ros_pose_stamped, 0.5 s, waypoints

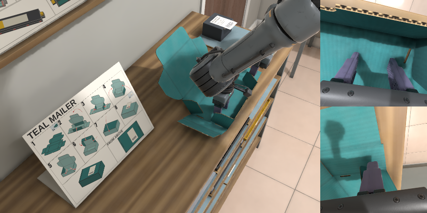R 261 -202 897, 8 21 -97, -100 -1 -8, 0. L 292 21 865, 0 0 -100, -2 100 0, 60. Base. Camera -25 941 1872, 38 -58 -72, -84 -55 -1
right_pose: {position: {x: 0.2607, y: -0.2023, z: 0.8969}, orientation: {x: -0.708, y: 0.697, z: 0.048, w: 0.103}}
right_gripper: {position: 0.0000}
left_pose: {position: {x: 0.2923, y: 0.0207, z: 0.8648}, orientation: {x: 0.010, y: -1.000, z: 0.000, w: 0.002}}
left_gripper: {position: 0.0602}
base: {forward: 0.0000, left: 0.0000, turn_left: 0.000}

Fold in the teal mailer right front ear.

right_pose: {position: {x: 0.2728, y: -0.1282, z: 0.8951}, orientation: {x: -0.710, y: 0.697, z: 0.076, w: 0.073}}
right_gripper: {position: 0.0003}
left_pose: {position: {x: 0.2931, y: 0.0213, z: 0.8590}, orientation: {x: 0.010, y: -1.000, z: 0.002, w: 0.001}}
base: {forward: -0.0001, left: 0.0000, turn_left: 0.000}
